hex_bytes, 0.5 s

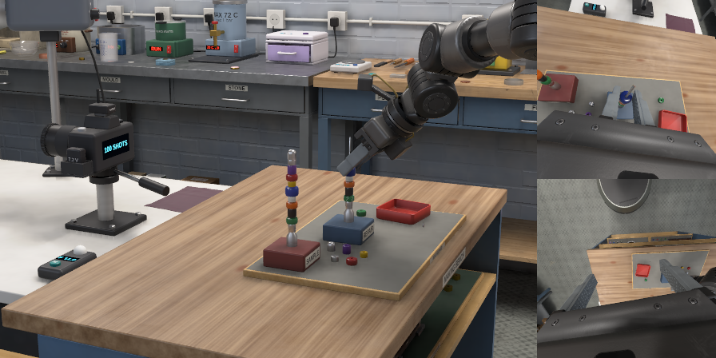R 462 130 1627, 0 100 0, -25 0 -97, 110. L 138 374 1507, -59 71 39, 55 0 83, 23. Camera 517, 0 25 97, 100 1 0

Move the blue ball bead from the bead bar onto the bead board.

8008018008008008000008217FD7E4800800800E7A
